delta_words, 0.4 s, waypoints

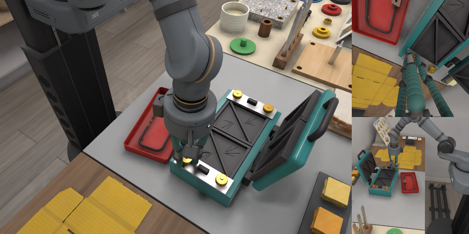R 30 561 347, 0 100 0, 74 0 67, 29. Base. Camera 647, 1 77 64, 100 -1 0

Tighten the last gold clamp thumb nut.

R up 13 near 1 tipaway 0 open 11
